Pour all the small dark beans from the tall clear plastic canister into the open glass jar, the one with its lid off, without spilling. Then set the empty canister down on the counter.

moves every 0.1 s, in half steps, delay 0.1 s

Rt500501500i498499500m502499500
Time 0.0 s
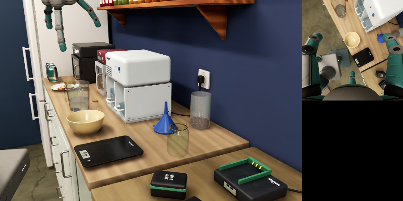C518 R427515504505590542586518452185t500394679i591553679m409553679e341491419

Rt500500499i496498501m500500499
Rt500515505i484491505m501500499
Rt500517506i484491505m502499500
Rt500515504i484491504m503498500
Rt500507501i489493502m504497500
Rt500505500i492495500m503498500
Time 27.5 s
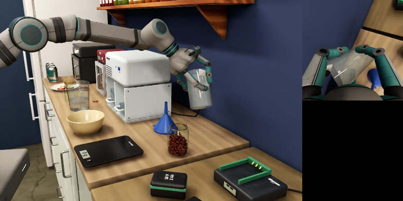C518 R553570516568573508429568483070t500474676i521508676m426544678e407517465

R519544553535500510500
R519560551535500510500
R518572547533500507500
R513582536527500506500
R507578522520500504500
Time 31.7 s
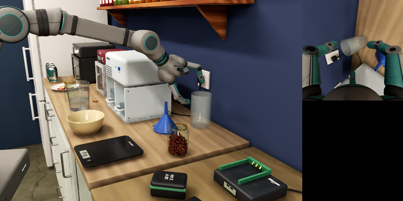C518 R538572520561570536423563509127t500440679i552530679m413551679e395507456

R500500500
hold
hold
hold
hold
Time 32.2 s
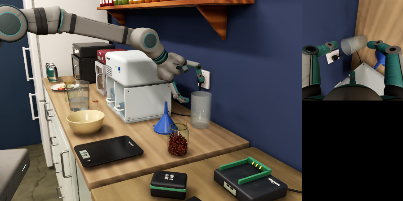C518 R537572520561571536422562509127t500440679i552530679m413551679e396507456

hold
hold
hold
hold
hold
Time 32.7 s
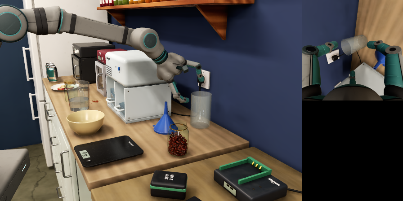C518 R537572520561571536422562509127t500440679i552530679m413551679e396507456

done
